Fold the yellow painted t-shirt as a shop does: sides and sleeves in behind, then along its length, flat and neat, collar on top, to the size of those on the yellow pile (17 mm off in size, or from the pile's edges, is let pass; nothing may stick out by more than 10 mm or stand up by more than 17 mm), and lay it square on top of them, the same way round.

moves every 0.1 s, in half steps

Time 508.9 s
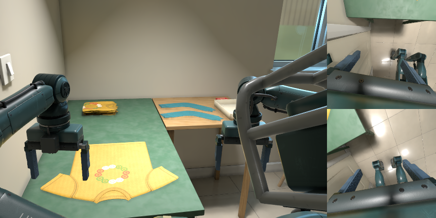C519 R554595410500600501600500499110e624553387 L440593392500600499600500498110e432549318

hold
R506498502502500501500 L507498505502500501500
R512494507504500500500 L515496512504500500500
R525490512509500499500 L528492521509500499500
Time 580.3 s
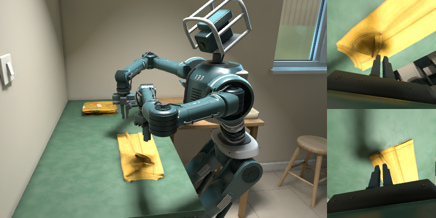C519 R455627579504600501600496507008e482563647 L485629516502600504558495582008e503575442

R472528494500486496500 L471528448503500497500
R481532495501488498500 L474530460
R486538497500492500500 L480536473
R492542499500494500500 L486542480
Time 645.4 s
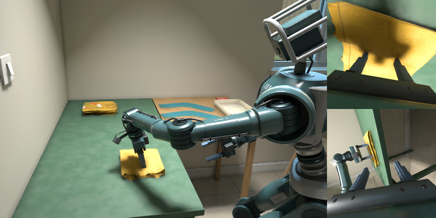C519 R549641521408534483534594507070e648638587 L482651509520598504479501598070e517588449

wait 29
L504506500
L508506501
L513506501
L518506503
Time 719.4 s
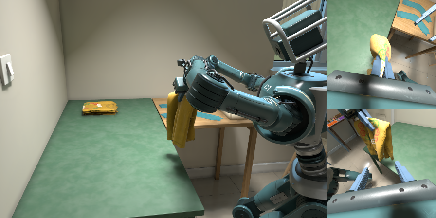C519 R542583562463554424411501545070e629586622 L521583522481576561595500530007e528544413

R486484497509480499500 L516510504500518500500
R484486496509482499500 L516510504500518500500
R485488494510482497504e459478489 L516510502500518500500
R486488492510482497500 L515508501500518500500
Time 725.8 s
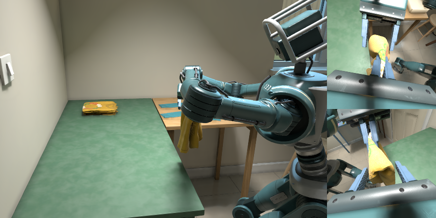C519 R532594532493547412400499508072e602595606 L533591524511577563599500483007e525551414

R500500500500500500493
hold
R500500500500500500495
hold
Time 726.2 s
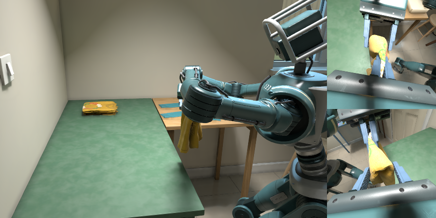C519 R531594532493547412400499508060e602595606 L533591524511577563599500483007e525551414

hold
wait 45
R500500500500500500493
hold
R500500500500500500493
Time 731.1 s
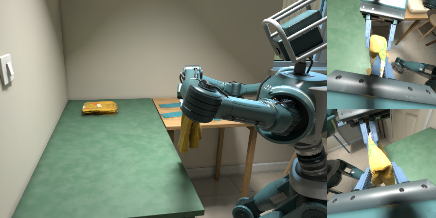C519 R531594532493547412400499508050e602595606 L533591524511577563599500483007e525551414

R500500500500500500493
hold
hold
R500500500500500500493
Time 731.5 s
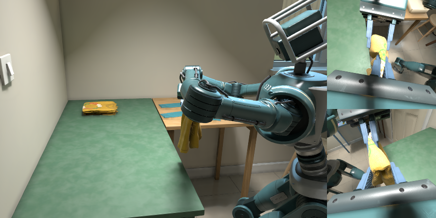C519 R531594532493547412400499508042e602595606 L533591524511577563599500483007e525551414

hold
R500500500500500500495
hold
hold
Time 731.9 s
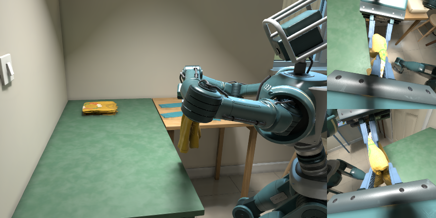C519 R531594532493547412400499508035e602595606 L533591524511577563599500483007e525551414

hold
R500500500500500500493
hold
R500500500500500500495
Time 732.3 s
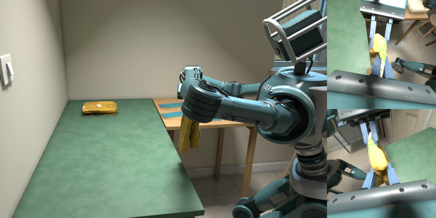C519 R532594532493547412400499508024e602595606 L533591524511577563599500483007e525551414

hold
hold
hold
R498500499500500500493
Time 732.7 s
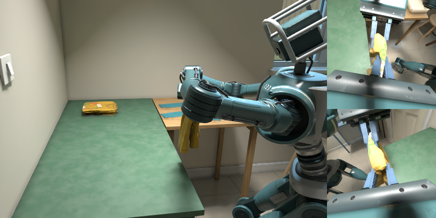C519 R532594532493547412400499508019e602595606 L533591524510577563599500483007e525551414

hold
R499500502500502500496
L502500501
hold
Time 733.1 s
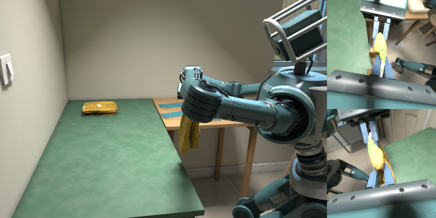C519 R532594533493547412400499508014e602595606 L533591524510577563599500484007e525551414

hold
R498500499500500500495
hold
R498498499500500500496
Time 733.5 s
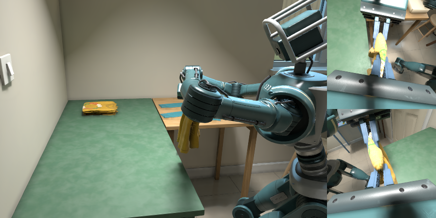C519 R532594532493547412400500507010e602595606 L532591524510577563599501484007e525551414

hold
hold
hold
R497500501500502500497
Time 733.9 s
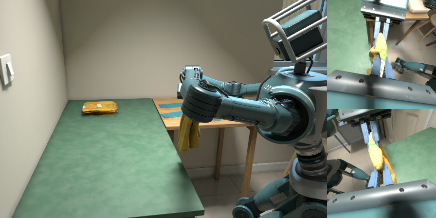C519 R532594532494547412400500507009e602594606 L532591524510577563599501484007e525551414

hold
R497500501500502500497
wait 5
L504500500501502498500
R497498501503502499500
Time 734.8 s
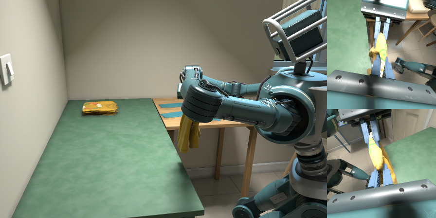C519 R532594533494547412400500507009e602594606 L532591524510577564599501484007e525551414

R497496501507502498500 L504498501503502497500
R497494503509502499500 L504498501505502498500
R497492503511502498500e494474504 L503498499505502498500
R499492504513502499500e492472503 L503498499505502498500
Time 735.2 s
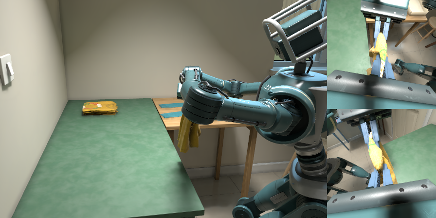C519 R532593533494553415400501507009e601591606 L532590524510575566599501484007e525552413

R499492504514502497500e492470503 L504498500507502498500
R498490506514502497500e491472501 L504498500507502498500
R498488506516502498500 L503498499508502497500
R499488504516502498500 L503500499508502497500
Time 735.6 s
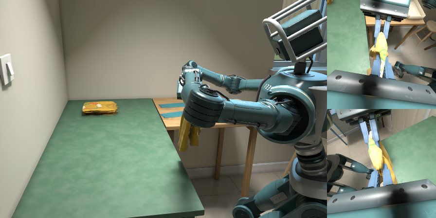C519 R532591534495562421400502508009e599585606 L532589525511571570599501484007e526553411

R499488504516500498500 L504500500507502498500
R499488504515500499500 L504500500505502498500
R499488504516502498500 L503500499505502498500
R499488504516502498500 L503500499505502498500
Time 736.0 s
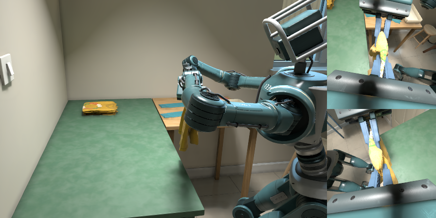C519 R532589534496571429400503508009e596580606 L532589525512567574599501484007e527555409

R499488504513502499500 L503500499505502498500
R499488502513502499500 L504500500506502496500
R499488502511500498500 L503500499505502498500
R497490501509500499500 L503502497504502500500
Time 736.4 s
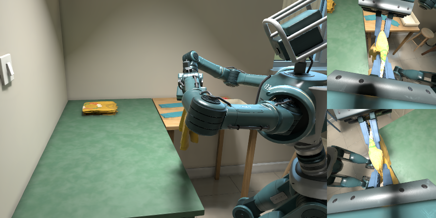C519 R533587535498577437400503508009e594575604 L532588525513563577599501483007e527557407

R499494502507502498500 L503502499
R499494502504502500500 L503502499501500498500
hold
hold
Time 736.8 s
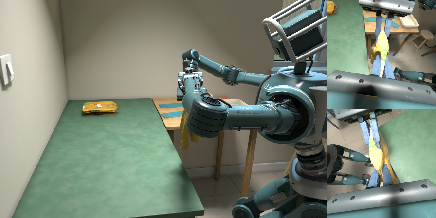C519 R533586535498579439400504508009e593573604 L532588525512561578599501484007e528557407

hold
hold
hold
hold
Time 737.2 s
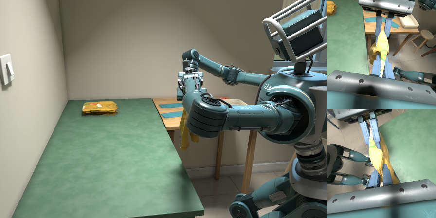C519 R533586535498580439400504508009e593573604 L532588525512561578599501484007e528557407

hold
B503499503
B510496512
B520492525
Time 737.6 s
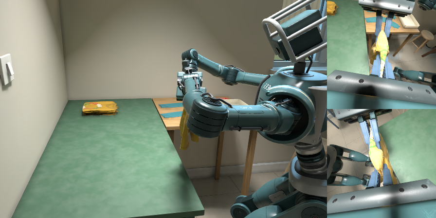C519 R531586534499580439400504507009e591573604 L531588524511561579599501485007e528557406

B530487538
B539484550
B547482560
B554480567
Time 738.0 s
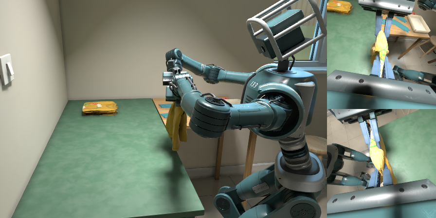C519 R515586533507580440400504493009e564573610 L516588523500561579600501500007e529557405

B557479572
B560478576
L503504499 B560478576
B558479573
